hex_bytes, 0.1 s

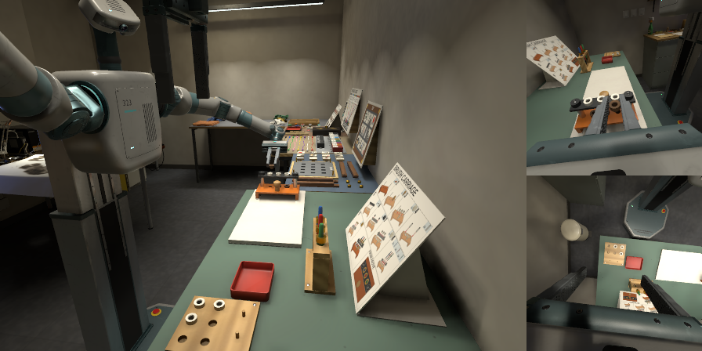R -132 16 524, 0 100 0, 20 0 98, 128. L 31 376 1363, -15 40 -91, -99 0 17, 25. Base. Camera 528, -1 30 95, 100 3 0

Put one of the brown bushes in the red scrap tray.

80080080080080080000088A7E99007FE7BA81BFFF800800800
